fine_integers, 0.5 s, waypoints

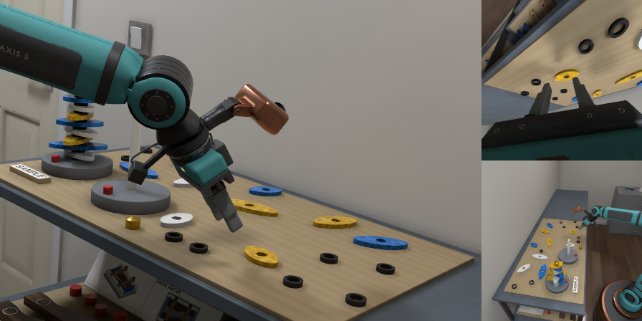R 617 -240 88, 54 -6 -84, 11 99 0, 42. Base. Camera 61 -1079 417, 55 80 -23, 84 -54 11
61699,-23984,8792,1467,25576,-407,4211,0,0,0

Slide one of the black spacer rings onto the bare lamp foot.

68505,-33663,6989,-290,24420,108,4211,3,-1,-1
